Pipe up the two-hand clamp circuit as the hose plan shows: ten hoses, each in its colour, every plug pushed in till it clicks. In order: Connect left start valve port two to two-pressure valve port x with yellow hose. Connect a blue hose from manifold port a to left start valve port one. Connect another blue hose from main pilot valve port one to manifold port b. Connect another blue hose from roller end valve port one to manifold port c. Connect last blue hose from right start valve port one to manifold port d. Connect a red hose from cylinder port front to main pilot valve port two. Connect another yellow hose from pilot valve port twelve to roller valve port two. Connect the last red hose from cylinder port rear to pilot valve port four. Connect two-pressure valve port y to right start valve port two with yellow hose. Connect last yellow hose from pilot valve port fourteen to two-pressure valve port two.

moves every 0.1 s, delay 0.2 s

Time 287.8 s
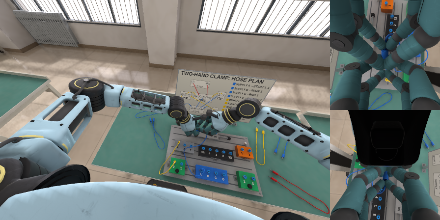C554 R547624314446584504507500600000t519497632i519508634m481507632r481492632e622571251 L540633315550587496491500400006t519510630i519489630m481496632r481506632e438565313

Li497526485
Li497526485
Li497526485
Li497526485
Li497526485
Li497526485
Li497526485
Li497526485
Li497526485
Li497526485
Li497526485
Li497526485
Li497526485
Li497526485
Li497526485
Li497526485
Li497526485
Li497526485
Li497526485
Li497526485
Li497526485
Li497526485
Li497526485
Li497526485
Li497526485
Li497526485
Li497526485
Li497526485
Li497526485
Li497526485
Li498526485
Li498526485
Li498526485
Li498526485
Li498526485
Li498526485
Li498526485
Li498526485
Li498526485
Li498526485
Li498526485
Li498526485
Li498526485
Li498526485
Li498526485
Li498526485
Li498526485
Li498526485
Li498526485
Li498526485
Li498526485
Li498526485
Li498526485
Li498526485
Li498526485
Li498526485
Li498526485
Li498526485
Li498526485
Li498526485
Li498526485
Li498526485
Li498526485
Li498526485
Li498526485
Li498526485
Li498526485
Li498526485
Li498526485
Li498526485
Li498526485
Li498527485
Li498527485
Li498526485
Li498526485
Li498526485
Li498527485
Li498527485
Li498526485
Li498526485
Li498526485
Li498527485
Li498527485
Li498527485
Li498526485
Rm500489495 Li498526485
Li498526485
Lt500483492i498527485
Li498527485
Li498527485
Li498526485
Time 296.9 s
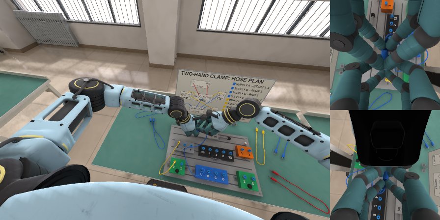C554 R547624314446584504507500600000t519497632i519508634m481507632r481493632e622571251 L540633315550587496491500400006t518511630i519489630m481496632r481506632e438565313

Li498526485
Li498526485
Li498526485
Li498526485
Li498526485
Li498526485
Li498526485
Li498526485
Li498526485
Li498526485
Li498526485
Li498526485
Li498526485
Li498526485
Li498526485
Li498526485
Li498526485
Li498526485
Li498526485
Li498526485
Li498526485
Li498526485
Li498526485
Li498526485
Li498526485
Li498526485
Li498526485
Li498526485
Li498526485
Li498526485
Li498526485
Li498526485
Li498526485
Li498526485
Li498526485
Li498526485
Li498526485
Li498526485
Li498526485
Li498526485
Li498526485
Li498526485
Li498526485
Li498526485
Li498526485
Li498526485
Li498526485
Li498526485
Li498526485
Li498526485
Li498526485
Li498526485
Li498526485
Li498526485
Li498526485
Li498526485
Li498526485
Li498526485
Li498526485
Li498526485
Li498526485
Li498526485
Li498526485
Li498526485
Li498526485
Li498526485
Li498526485
Li498526485
Li498526485
Li498526485
Li498526485
Li498526485
Li498526485
Li498526485
Li498526485
Li498526485
Li498526485
Li498526485
Li498526485
Li498526485
Li498526485
Li498526485
Li498526485
Li498526485
Li498526485
Li498526485
Li498526485
Li498526485
Li498526485
Li498526485
Lt501483491i498526485
Li498526485
Li498526485
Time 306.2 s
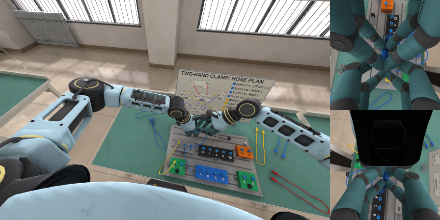C554 R547624314446584504507500600000t519497632i519508634m481507632r481493632e622571251 L540633315550587496492500400006t518511630i519489630m481496632r481506632e438565313

Li498526485
Li498526485
Li498526485
Li498526485
Li498526485
Li498526485
Li498526485
Li498526485
Li498526485
Li498526485
Lt500489495i499517492m500520489r500481490
Lt500498500i500503499m500504499r500497499
Lt500502500i500498500m500498500r500502500
Lt500504500i500496500m500496500r500504500
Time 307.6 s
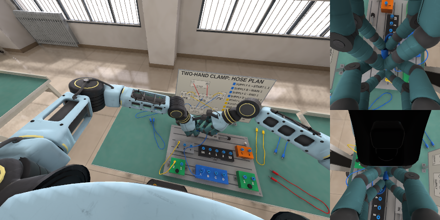C554 R547624314446584504507500600000t519497632i519508634m481507632r481493632e622571251 L540633315550587496491500400006t519511630i519489631m481496632r481506632e438565313

Lt500508500i500492500m500490499r500510499
Lt500510500i500491500m500486499r500511499
Lt500505500i500496500m500489499
Lt500500501
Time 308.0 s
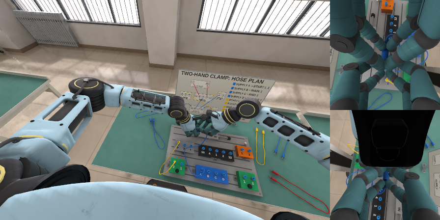C554 R547624314446584504507500600000t519497632i519508634m481507632r481493632e622571251 L540633315550587496492500400021t519519631i519482631m481487632r481514632e438565313

hold
hold
hold
hold
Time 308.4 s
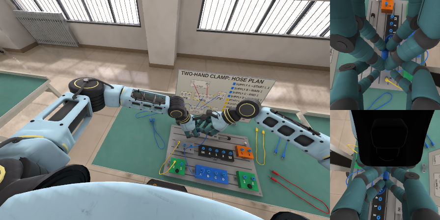C554 R547624314446584504507500600000t519497632i519508634m481507632r481493632e622571251 L540633315550587496492500400022t519519632i519480631m481481631r481519631e438565313

R499496501 L496498499
R499488504 L490493500
R498480508i500484493m500488495r500512495e499493509 L481489502
R498475510t500510495i500483492m500487494r500514494 L469486505
R497477509t500511494i500481491m500485493r500515493 L456488510
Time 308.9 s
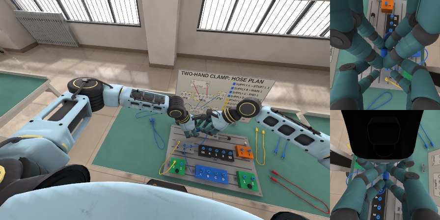C554 R547622315446584504507500600000t519497632i519508634m481507632r481493632e622570252 L538631315550587496492500400022t519519632i519480631m481481631r481519631e435564313

R498486505t500512494i500480490m500484492r500516492 L442492515
Ri500479489m500483491r500517491 L433497518e444492481
R499498499t500513493i500477488m500482490r500519490 L429499520e444491476
Rt500512494i500479490m500483492r500517492 L431500520e449492473
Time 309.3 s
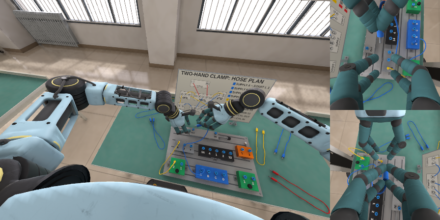C554 R546615318446584504507500600000t519497632i519508634m481507632r481493632e622568254 L522627319550586496492501400022t519519632i519480631m481481631r481519631e418561308

Rt500508496i500485493m500489495r500511495 L437500518e457493473
L447500515
L460500512
L473500508
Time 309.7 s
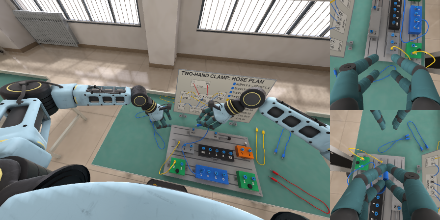C554 R547615318446584504507500600000t519497632i519508634m481507632r481493632e622568254 L496627326550586496492501400022t519519632i519480631m481481631r481519631e401558298

hold
L495500501
hold
hold
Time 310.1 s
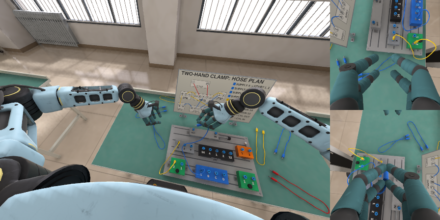C554 R547615318446584504507500600000t519497632i519508634m481507632r481493632e622568254 L489627329550586496492500400022t519519632i519480631m481481631r481519631e397558295

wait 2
L500500498
R501499499 L501500498
hold
L501499498
hold
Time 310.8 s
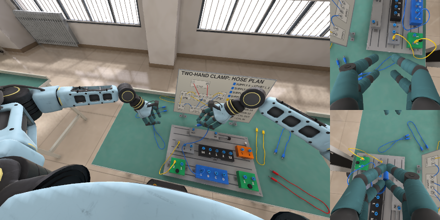C554 R547615318446584504507500600000t519497632i519508634m481507632r481493632e622568254 L489628328550587496492500400022t519519632i519480631m481481631r481519631e398558295

hold
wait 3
B498500499
B496500499
hold
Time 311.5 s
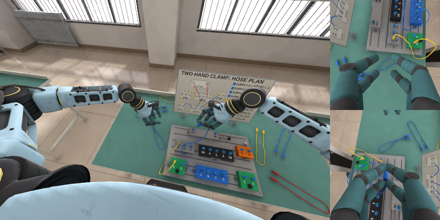C554 R547615318446584504507500600000t519497632i519508634m481507632r481493632e622568254 L489627328550587496492500400022t519519632i519480631m481481631r481519631e397558295

hold
hold
hold
hold
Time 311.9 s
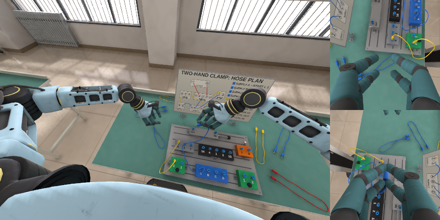C554 R547615318446584504507500600000t519497632i519508634m481507632r481493632e622568255 L489627329550587496492500400022t519519632i519480631m481481631r481519631e398558296

hold
hold
hold
hold
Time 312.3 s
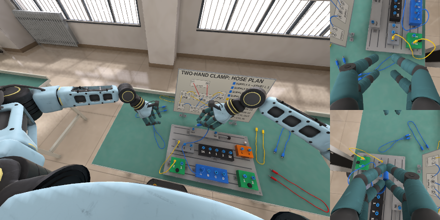C554 R547615318446584504507500600000t519497632i519508634m481507632r481493632e622568254 L489627328550587496492500400022t519519632i519480631m481481631r481519631e397558295

hold
hold
hold
hold
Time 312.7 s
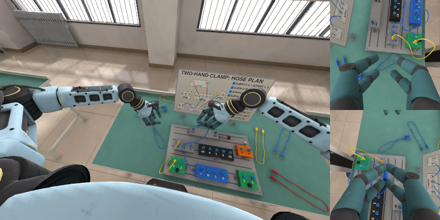C554 R547615318446584504507500600000t519497632i519508634m481507632r481493632e622568254 L489627328550587496492500400022t519519632i519480631m481481631r481519631e397558295

R498501496500505498500 L497505493500500496500
R495505494499510495500 L493513488499499492500
R491509490498518491500 L488524479498499486500
R488512488497524488500 L484533471498499480500
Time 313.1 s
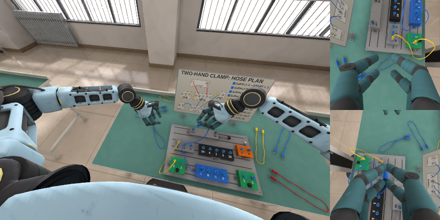C554 R546616317448585506512501599000t519497632i519508634m481507632r481493632e622568253 L488629327553585496492500400022t519519632i519480631m481481631r481519631e395559293

R485515485495531485500 L480541464498498475500
R483519483492536483500 L477546462498497472500
R483520483490540483500 L477547464498496473500
R485521484488541484500 L479544469499496476500
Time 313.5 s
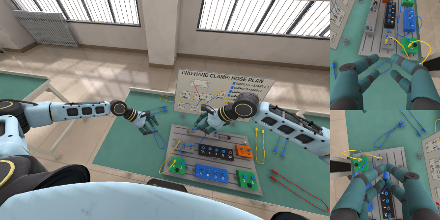C554 R543621314464592515541501591000t519497632i519508634m481507632r481493632e620569257 L484640317572569494493499400022t519519632i519480631m481481631r481519631e388566281

R486522484486541485500 L483534476500497481500
R487524482484541487500e469517529 L489523483501498487500e501524480
R488525480483542490500e471518523 L495512489501499492500e501515487
R489526479483542493500
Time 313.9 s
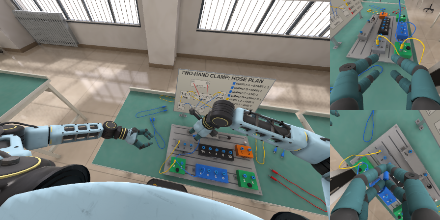C554 R538630307493599509584501554000t519497632i519508634m481507632r481493632e610576268 L478655306589545497497499400022t519519632i519480631m481481631r481519631e388576272

R490527477483542495500
R490529476483542497500 L501499499
R491533475483541500500
R491537475484538502500
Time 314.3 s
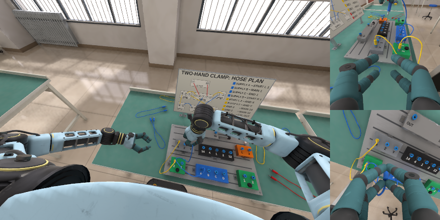C554 R534638300501600491599500511000t519497632i519508634m481507632r481493632e602583271 L477656305591542497497500400022t519519632i519480631m481481631r481519631e388578270

R492541478488531503500
R494542482492522503500i500484493e494526478
R496537487495513502500e493522481
R497528491498507501500
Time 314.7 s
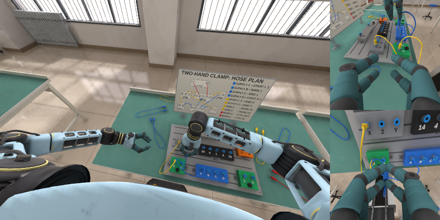C554 R530654291490596473593500464000t519497632i519508634m481507632r481493632e600592265 L477656305591542497497500400022t519519632i519480631m481481631r481519631e388578270

R499516495500503501500
hold
hold
R500500499500500500500
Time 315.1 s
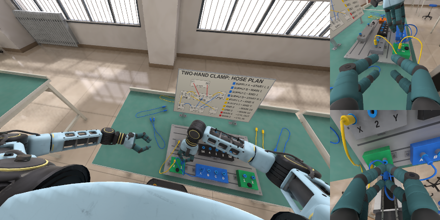C554 R530662289487595472591500458000t519497632i519508634m481507632r481493632e599596261 L477657305591542497497500400022t519519632i519480631m481481631r481519631e388578270

hold
hold
R501499499
hold
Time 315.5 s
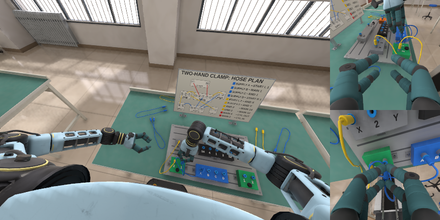C554 R530662289487595472591500458000t519497632i519508634m481507632r481493632e598597261 L477657305591542497497500400022t519519632i519480631m481481631r481519631e388578270

hold
hold
hold
hold
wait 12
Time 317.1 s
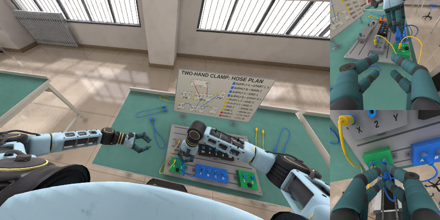C554 R530662289487595472591500458000t519497632i519508634m481507632r481493632e599596261 L477656305591542497497500400022t519519632i519480631m481481631r481519631e388578270

hold
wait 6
R499505499503500499500e496508494
R498510499505500498500e492514489
R498511499505500498500e492513489
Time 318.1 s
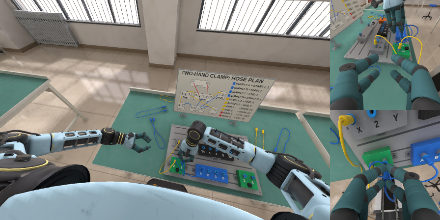C554 R530662289488595472591500458000t519497632i519508634m481507632r481493632e598597261 L477656305591542497497500400022t519519632i519480631m481481631r481519631e388578270

R499509499
R500507499502500499500
R501507498
Rr500512495
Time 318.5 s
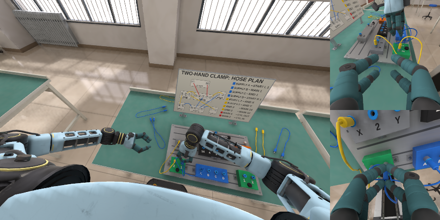C554 R529666289489597477591500458000t519497632i519508634m481507632r481493632e596601258 L477657305591542497497500400022t519519632i519480631m481481631r481519631e388578270

Rt500509496m500488495
Rm500489495
hold
hold
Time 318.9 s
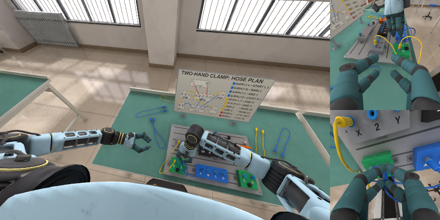C554 R529667289490597477591500458000t519497632i519508634m481507632r481493632e596601258 L477657305591542497497500400022t519519632i519480631m481481631r481519631e388578270

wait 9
R501500499
R501498499
R501496499m500488495
R500495499t500510496i500483492m500487495r500513494
R500495499t500509496i500484493m500488495r500511495
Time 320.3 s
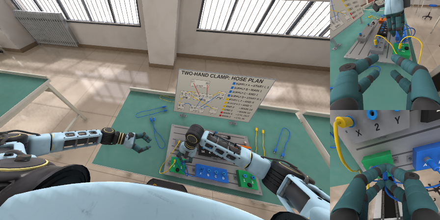C554 R529666289490597477591500458000t519497632i519508634m481507632r481493632e596601258 L477656305591542497497500400022t519519632i519480631m481481631r481519631e388578270

hold
Rm500489495
hold
hold
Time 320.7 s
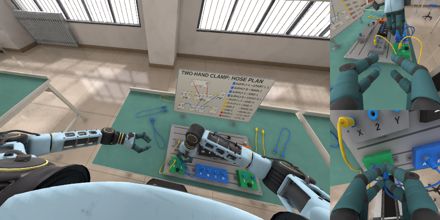C554 R529665289490597477591500458000t519497632i519508634m481507632r481493632e597600258 L477656305591542497497500400022t519519632i519480631m481481631r481519631e388578270

hold
hold
R501500499
hold
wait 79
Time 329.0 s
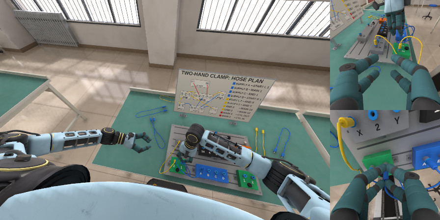C554 R529665289490597477591500458000t519497632i519508634m481507632r481493632e597600258 L477657305591542497497500400022t519519632i519480631m481481631r481519631e388578270

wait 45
R501500499
hold
hold
hold
hold
hold
hold
hold
hold
hold
hold
hold
hold
hold
hold
hold
hold
hold
hold
hold
hold
hold
hold
hold
hold
hold
hold
hold
hold
hold
hold
hold
hold
hold
hold
hold
hold
R500500499500496500500
R499499499500491500500
R498499499500486500500
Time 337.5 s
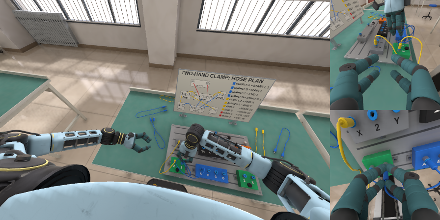C554 R529665289490597477591500459000t519497632i519508634m481507632r481493632e596600258 L477657305591542497497500400022t519519632i519480631m481481631r481519631e388578270

R497499500501483500500
R497499500501481500500
R496499500501480500500
R497499500500480500500
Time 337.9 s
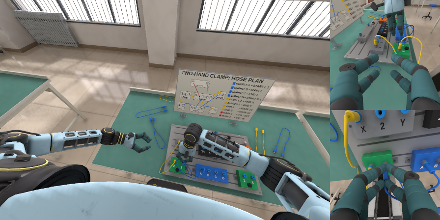C554 R528665289495597476598500478000t519497632i519508634m481507632r481493632e594600261 L477657305591542497497500400022t519519632i519480631m481481631r481519631e388578270

R497499500500481500500
R497499499500483500500
R498499499500486500500
hold
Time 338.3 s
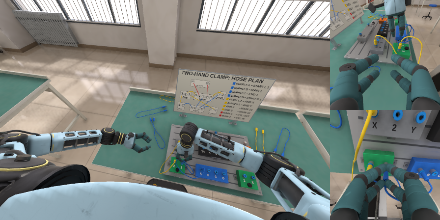C554 R527665289500597475600500500000t519497632i519508634m481507632r481493632e591599264 L477657305591542497497500400022t519519632i519480631m481481631r481519631e388578270

hold
R500500498501499500500
Re501497503
hold
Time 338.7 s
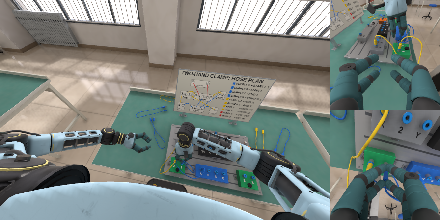C554 R527665289503597475600500509000t519497632i519508634m481507632r481493632e591599265 L477657305591542497497500400022t519519632i519480631m481481631r481519631e388578270

hold
hold
hold
R501499499
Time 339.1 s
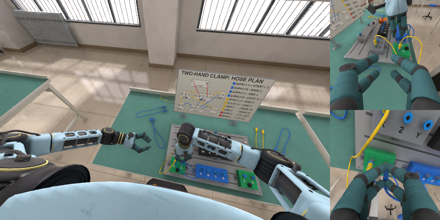C554 R527665289503597476600499510000t519497632i519508634m481507632r481493632e591598266 L477657305591542497497500400022t519519632i519480631m481481631r481519631e388578270

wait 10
R501499499
R501493500
R501485500
R501478500
R501474500
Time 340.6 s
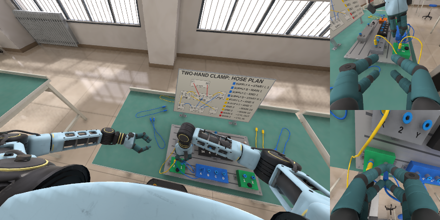C554 R527663290503597476600500510000t519497632i519508634m481507632r481493632e591598266 L477657305591542497497500400022t519519632i519480631m481481631r481519631e388578270

R501473501
R501473501
R501475501
R501478500
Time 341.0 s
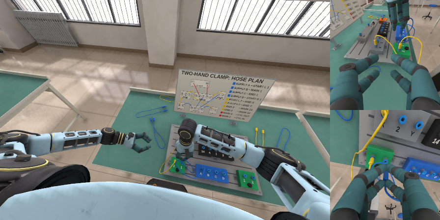C554 R527654290503597477600500510000t519497632i519508634m481507632r481493632e593596267 L477657305591542497497500400022t519519632i519480631m481481631r481519631e388578270

R501486500499500500500
Rr500512495
hold
hold
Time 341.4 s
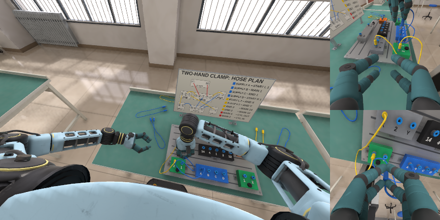C554 R527647291503597476600500510000t519497632i519508634m481507632r481493632e593595268 L477657305591542497497500400022t519519632i519480631m481481631r481519631e388578270

hold
hold
hold
hold
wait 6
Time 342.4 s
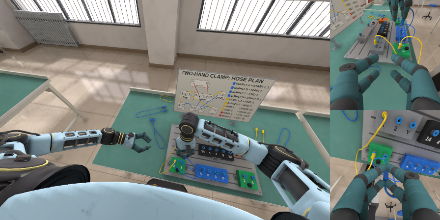C554 R527647291503597476600500510000t519497632i519508634m481507632r481493632e593595268 L477657305591542497497500400022t519519632i519480631m481481631r481519631e388578270

hold
hold
hold
hold
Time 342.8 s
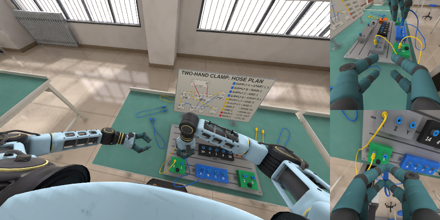C554 R527647291503597476600500510000t519497632i519508634m481507632r481493632e593595268 L477657305591542497497500400022t519519632i519480631m481481631r481519631e388578270

hold
hold
hold
hold
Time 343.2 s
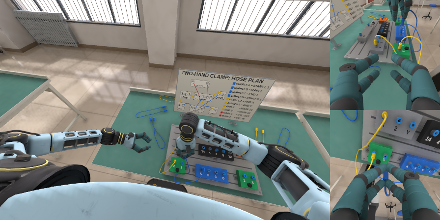C554 R527647291503597476600500510000t519497632i519508634m481507632r481493632e593595268 L477657305591542497497500400022t519519632i519480631m481481631r481519631e388578270

hold
hold
hold
hold
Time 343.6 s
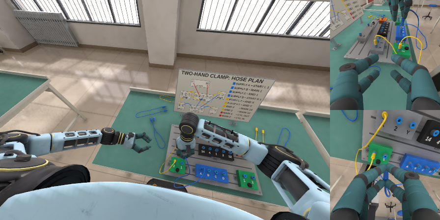C554 R527647291503597476600500510000t519497632i519508634m481507632r481493632e593595268 L477657305591542497497500400022t519519632i519480631m481481631r481519631e388578270

hold
hold
hold
hold
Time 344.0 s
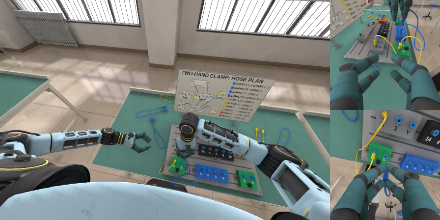C554 R527647291503597476600500510000t519497632i519508634m481507632r481493632e593595268 L477657305591542497497500400022t519519632i519480631m481481631r481519631e388578270

hold
hold
hold
hold
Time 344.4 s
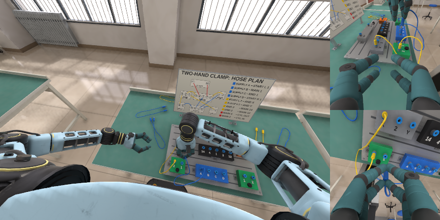C554 R527647291503597476600500510000t519497632i519508634m481507632r481493632e593595268 L477657305591542497497500400022t519519632i519480631m481481631r481519631e388578270

hold
hold
hold
hold
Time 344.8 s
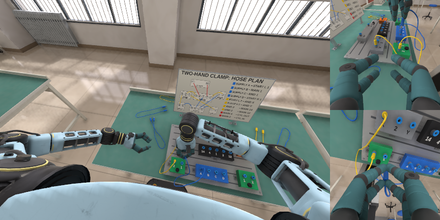C554 R527647291503597476600500510000t519497632i519508634m481507632r481493632e593595268 L477657305591542497497500400022t519519632i519480631m481481631r481519631e388578270

hold
hold
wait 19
R502500499500505500500
R503500499500511500500
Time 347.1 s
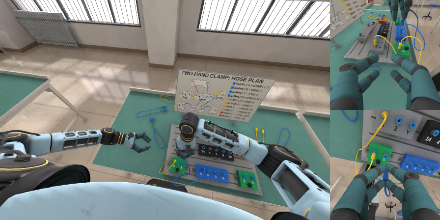C554 R527647291503597476600500509000t519497632i519508634m481507632r481493632e593595268 L477657305591542497497500400022t519519632i519480631m481481631r481519631e388578270

R505500498500519500500
R506501498500525500500
R507501497500531500500
R505500497501533501500e497527465
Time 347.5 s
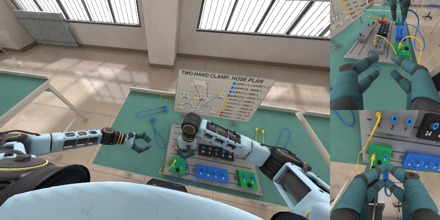C554 R528647290498597475599500489000t519497632i519508634m481507632r481493632e595596265 L477657305591542497497500400022t519519632i519480631m481481631r481519631e388578270

R505500497501534501500e474548443
R506502495500535500500e453556430
R508503493500536499500e441547430
R508505492499536498500e438533438
